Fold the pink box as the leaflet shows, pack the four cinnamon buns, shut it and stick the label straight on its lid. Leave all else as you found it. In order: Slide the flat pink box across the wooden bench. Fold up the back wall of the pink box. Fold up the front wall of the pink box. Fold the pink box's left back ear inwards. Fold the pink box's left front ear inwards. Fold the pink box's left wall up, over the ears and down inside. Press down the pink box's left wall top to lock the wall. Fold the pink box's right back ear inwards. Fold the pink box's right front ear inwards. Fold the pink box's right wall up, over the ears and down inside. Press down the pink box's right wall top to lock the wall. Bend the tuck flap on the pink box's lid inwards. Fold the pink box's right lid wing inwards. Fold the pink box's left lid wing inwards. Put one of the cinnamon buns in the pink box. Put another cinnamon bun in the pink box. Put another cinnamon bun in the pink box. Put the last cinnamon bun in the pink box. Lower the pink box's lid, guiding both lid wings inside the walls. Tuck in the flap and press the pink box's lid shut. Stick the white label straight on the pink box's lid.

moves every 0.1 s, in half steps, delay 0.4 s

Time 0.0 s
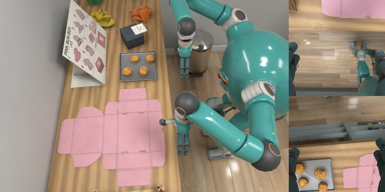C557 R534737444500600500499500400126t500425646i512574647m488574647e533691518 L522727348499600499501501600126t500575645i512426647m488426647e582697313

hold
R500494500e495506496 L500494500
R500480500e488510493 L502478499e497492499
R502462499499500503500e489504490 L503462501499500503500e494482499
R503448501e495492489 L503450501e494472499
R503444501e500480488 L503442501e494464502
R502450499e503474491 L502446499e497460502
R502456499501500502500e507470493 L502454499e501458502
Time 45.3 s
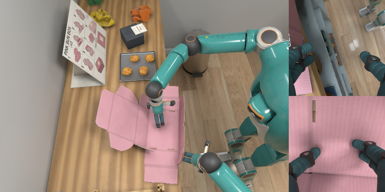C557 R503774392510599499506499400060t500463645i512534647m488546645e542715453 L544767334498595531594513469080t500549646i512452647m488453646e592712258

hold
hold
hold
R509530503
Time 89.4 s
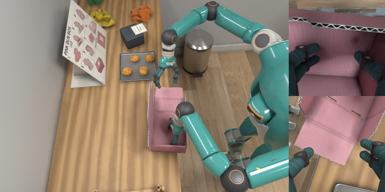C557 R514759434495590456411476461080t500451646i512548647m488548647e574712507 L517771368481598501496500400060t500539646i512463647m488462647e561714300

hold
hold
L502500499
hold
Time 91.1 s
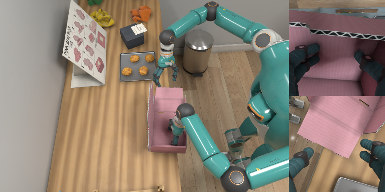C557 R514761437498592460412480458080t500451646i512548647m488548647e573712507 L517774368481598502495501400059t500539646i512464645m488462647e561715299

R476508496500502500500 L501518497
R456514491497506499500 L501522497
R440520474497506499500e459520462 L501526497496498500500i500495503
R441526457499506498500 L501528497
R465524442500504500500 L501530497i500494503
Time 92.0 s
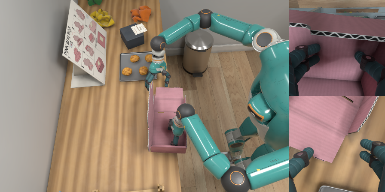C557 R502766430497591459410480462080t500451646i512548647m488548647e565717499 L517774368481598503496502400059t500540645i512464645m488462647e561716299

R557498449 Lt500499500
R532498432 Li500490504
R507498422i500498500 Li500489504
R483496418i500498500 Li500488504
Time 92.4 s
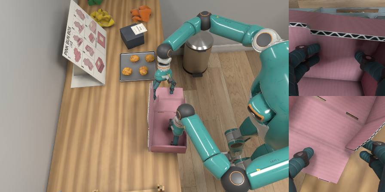C557 R511768421496591460410480462081t500451646i512550646m488548647e565719498 L517774368481598503496502400060t500540645i512465645m488462647e561716299

R469492422e454504437
R474490438 Li500487503
R483490456m500501500 Lt500499500
R491496479i500501500 L501532497t500499500i500486503
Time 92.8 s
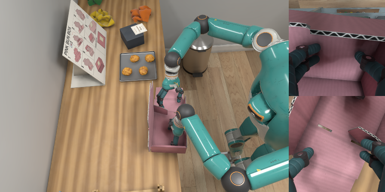C557 R517768406496591460410480462080t500451646i512548646m488548647e561721493 L517774368481598504496503400059t500540645i512465646m488462647e561716299

R496500500
R506506534m500502500 Li500486503
R518512565 Li500485503
R524510589
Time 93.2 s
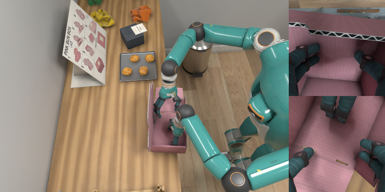C557 R513766394497591459410480462079t500451646i512547646m488547647e554722482 L517774368481598504496503400059t500539645i512464646m488462647e562716299

R525502601 Li500484503
R526492602
R533488595m500499500
R557492577 Li500483503
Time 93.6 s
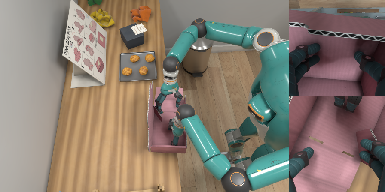C557 R516767403496591459410479462080t500450646i512548646m488548647e557721487 L517774368481598504496503400059t500539645i512464646m488462647e562716299

R581498559e578442562
R598500537 Li500482502
R602500517
R598502496 Li500481502
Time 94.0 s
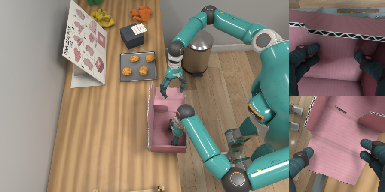C557 R523765424496591459410479462080t500451646i512548646m488548647e571715504 L517774368481598504496503400059t500539645i512464646m488462647e562716299

R586502475
R553504449 Lt500501500
R515504431 Li500481502
R484506432 Li500480502
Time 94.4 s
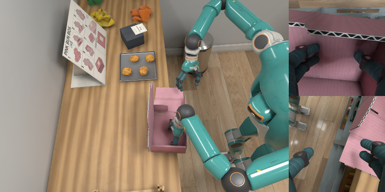C557 R545765431496591460410479462080t500451646i512548646m488548647e587702515 L517774368481598504496503400059t500538645i512463646m488462647e561716298

R465504446
R444506479 Lt500502500
R426508507 Li500479502
R422512512m500501500
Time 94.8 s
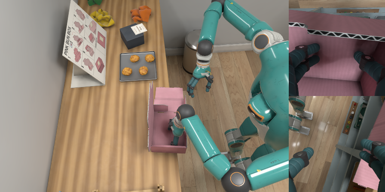C557 R555765420496591459410479462080t500451646i512548646m488548647e585706514 L517774368481598504496503400059t500538645i512463646m488462647e561716299

R427512495
R444508462 Lt500502500i500478502
R463502436i500502500e445522448
R492500424e448520445 Lt500503500
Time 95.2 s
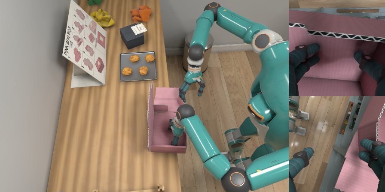C557 R542766416496591460410480462079t500451646i512547646m488547647e576714508 L517774368481598503496503400059t500538645i512463646m488462647e561716299

R514500426 Li500477502
R525502446i500503500
R521502470
hold
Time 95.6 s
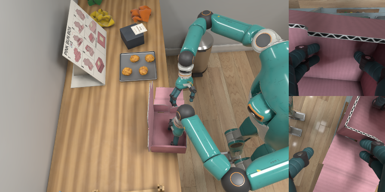C557 R533767407497591459410480462080t500450646i512546646m488548647e567719500 L517774368481598504496503400059t500538645i512463646m488462647e561716298

R494502506 Li500476502
R476502537 Lt500503500
R466500565i500499500
R484496586i500498500 Li500476501
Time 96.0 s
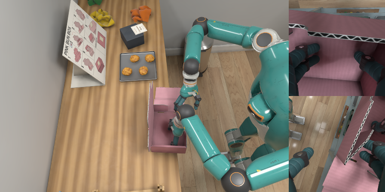C557 R537767397496591460410480462081t500450646i512549646m488548647e561723492 L517774368481598504496503400059t500539646i512463646m488462647e561716299

R513494594
R526492581 Lt500503500i500475501
R524492556
R514496529
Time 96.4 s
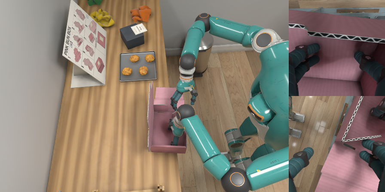C557 R533767406496591459410480462081t500451646i512550646m488548647e564721497 L517774368481598504496503400059t500539646i512463646m488462647e561716299

hold
hold
Li500474501
hold
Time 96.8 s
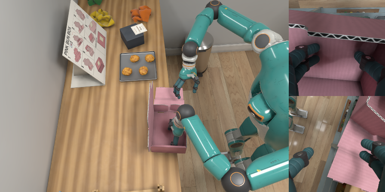C557 R539765421496591459410479462081t500451646i512548646m488548647e577712509 L517774368481598504496503400059t500539646i512463646m488462647e561716298

hold
R496502500
R494504502 Lt500504500
R494504502 Li500473501
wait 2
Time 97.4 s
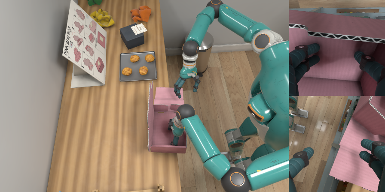C557 R539765422496591459410479462081t500451646i512548646m488548647e578711510 L517774368481598503496503400059t500539646i512463646m488462647e561716299

R503508519490506499500 Li500473500
R511516543479512501500 Lt500504499
R521522562471518502500e593414545 Li500472500
R527524571466522503500
R522524567469522503500 Lt500503500
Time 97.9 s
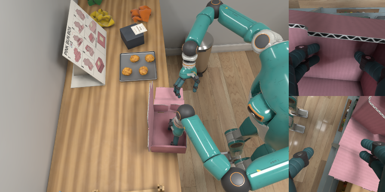C557 R538765422496591459410480462081t500451646i512548646m488548647e578711510 L517774368481598503496503400060t500539646i512463646m488462647e561716299

R512524552475518502500
R507524541479514501500
R508526538482512502500
R506538527485508503500 L501532497
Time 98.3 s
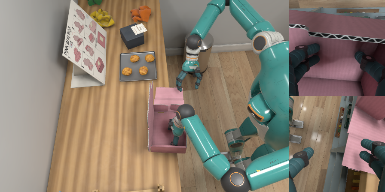C557 R543769433489582443406473478081t500451646i512548646m488548647e596696518 L517774368481598503496503400060t500540645i512464646m488462647e561716298

R503556515489506502500
R497558495 Lt500503500
R490544480
R483516470
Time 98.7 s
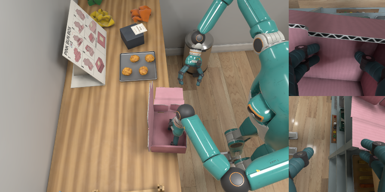C557 R546774443480571433405469494081t500451646i512548646m488548647e602685518 L517774368481598503496502400060t500539645i512463646m488462647e561716299

R481490467
R483466473505496504500
R481446479508488509500
R481438481518476517500i500504500
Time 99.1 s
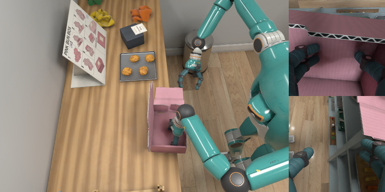C557 R546784444478568430405468498081t500451646i512548646m488548647e602696520 L517774368481598503496502400060t500539645i512463646m488462647e561716299

R477442486525466524500 Lt500502500
R469448489528460529500i500503500
R461452485530458528500i500503500
R455456479530456528500i500503500
